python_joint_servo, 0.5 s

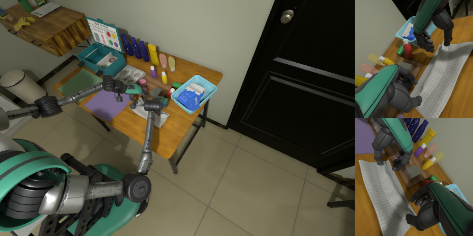R joints 41 37 -22 95 47 -71 -5, 600 -228 762, 0 -1 -100, 89 45 -1, 29, tips 15 25 124, 21 69 126, 4 69 125, -12 70 122, -28 71 109. L joints 61 4 -51 74 30 -68 14, 611 -83 760, 1 0 -100, -81 58 0, 29, tips 15 -25 124, 21 -69 126, 4 -69 126, -13 -69 122, -28 -71 109. Torso joints 170. Base. Camera 227 -613 1528, 42 30 -86, 48 -87 -7
right.servo_j([0.714, 0.644, -0.392, 1.660, 0.825, -1.234, -0.084])
right.gripper.move(0.029)
right.move_thumb(0.015, 0.025, 0.124)
right.move_index(0.021, 0.069, 0.126)
right.move_middle(0.004, 0.069, 0.125)
right.move_ring(-0.012, 0.070, 0.122)
right.move_little(-0.028, 0.071, 0.109)
left.servo_j([1.069, 0.076, -0.897, 1.299, 0.531, -1.179, 0.241])
left.gripper.move(0.029)
left.move_thumb(0.015, -0.025, 0.124)
left.move_index(0.021, -0.069, 0.126)
left.move_middle(0.004, -0.069, 0.126)
left.move_ring(-0.013, -0.069, 0.122)
left.move_little(-0.028, -0.071, 0.109)
torso.move(0.170)
base.move(0.000, 0.000, 0.000)

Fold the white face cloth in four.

right.servo_j([0.692, 0.660, -0.358, 1.721, 0.710, -1.278, 0.121])
right.gripper.move(0.030)
right.move_little(-0.028, 0.072, 0.109)
left.servo_j([1.050, 0.098, -0.876, 1.379, 0.409, -1.278, 0.445])
left.gripper.move(0.030)
left.move_thumb(0.015, -0.024, 0.124)
left.move_middle(0.004, -0.070, 0.125)
left.move_ring(-0.013, -0.070, 0.122)
left.move_little(-0.028, -0.072, 0.109)
